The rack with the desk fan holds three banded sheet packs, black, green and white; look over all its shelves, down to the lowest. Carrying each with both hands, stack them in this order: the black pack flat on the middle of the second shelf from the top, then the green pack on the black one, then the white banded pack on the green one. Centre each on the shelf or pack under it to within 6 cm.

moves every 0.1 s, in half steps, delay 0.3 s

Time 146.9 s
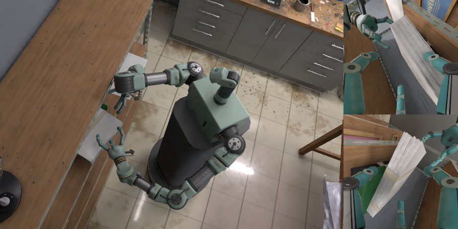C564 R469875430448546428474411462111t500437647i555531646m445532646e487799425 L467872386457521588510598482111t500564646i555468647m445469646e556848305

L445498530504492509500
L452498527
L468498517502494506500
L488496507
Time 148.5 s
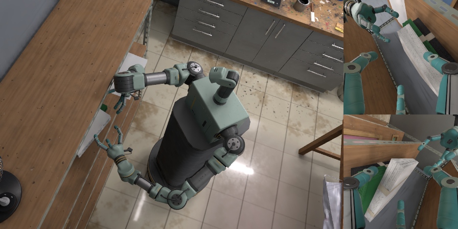C564 R469875430448546427474411462111t500437647i555531646m445532646e487799426 L466869385450515585505599486110t500563647i555468647m445469646e559851303

hold
L504496499
R504496500 L504496499
R511486507 L511496496
R520474514 L522494490
R533458524 L537492484
R544444530 L547492478
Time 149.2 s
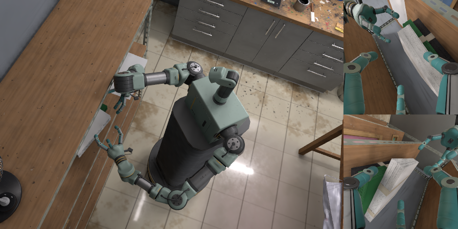C564 R469875431448546427474411462111t500437647i555531646m445532646e487798426 L467869385450515585505599486110t500563647i555468647m445469646e559851303

R550436535 L555490475
R552436536 L557492474
R544444530 L549492477
R535456523 L538494481
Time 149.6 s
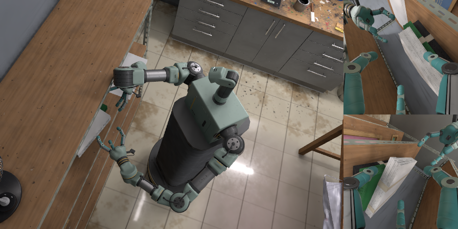C564 R473869434448546428474411462111t500437647i555531646m445532646e487789434 L472868382450515585505599486110t500563647i555468647m445469646e564850298

R522470513 L524494489
R513484506
hold
hold
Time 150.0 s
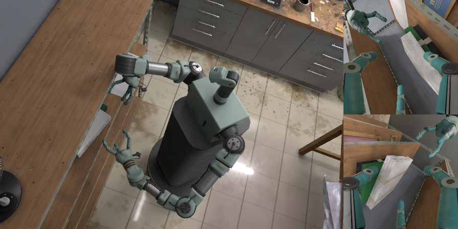C564 R480861439448546428474411462111t500437647i555531646m445532646e488781442 L479868378450515585505599486110t500563647i555468647m445469646e569849293

hold
hold
hold
L502496499
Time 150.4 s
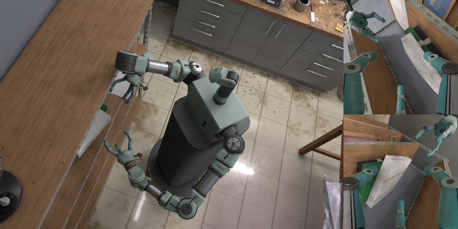C564 R481860439448546427474411462111t500437647i555531646m445532646e488780442 L479868378450515585505599486110t500563647i555468647m445469646e570849293

hold
hold
hold
hold
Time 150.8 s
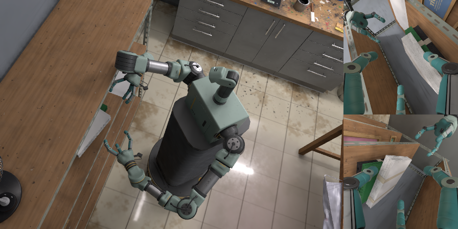C564 R481859439448546427474411462111t500437647i555531646m445532646e488780443 L479867378450515585505599486110t500563647i555468647m445469646e570849293

hold
hold
hold
